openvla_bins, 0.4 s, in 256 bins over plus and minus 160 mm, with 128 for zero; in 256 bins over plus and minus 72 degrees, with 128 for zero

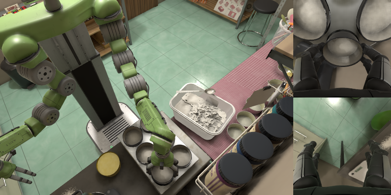R -649 395 934, 9 57 82, 97 15 -21, 126, tips 18 -74 147, 18 74 147, -18 74 147, -18 -74 147. L 71 330 832, 5 73 68, 99 5 -13, 88, tips 19 54 147, 18 -50 147, -18 -53 147, -18 56 146. Base. Camera 1032, -8 -57 -82

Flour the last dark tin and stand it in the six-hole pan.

128 128 128 128 128 128 255 128 128 128 128 128 128 128 128 128 128 128 128 130 135 138 128 128 128 147 128 128 128 128 128 128 128 128 128 128 128 128 128 128 128
